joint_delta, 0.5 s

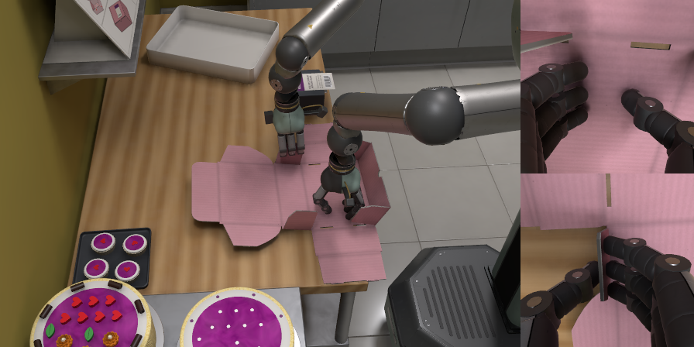R joints 89 6 -119 55 -69 19 48, 620 -97 885, -8 0 -100, -6 100 0, 0, tips 0 -11 145, 23 5 147, 0 5 146, -23 5 145. L joints 93 11 -127 87 -54 5 -13, 519 74 840, 0 0 -100, 100 2 0, 28, tips 0 22 144, 23 -25 146, 0 -25 146, -23 -24 146. Torso joints 800. Base. Camera 736 1036 1992, -2 -69 -73, -100 5 -2

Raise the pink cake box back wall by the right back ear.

R512600547726530342625500t500510496i500492496m500495498r500497499 L488497494492510488499504t500504502i500501501m500500501r500501501 T499 B500500500
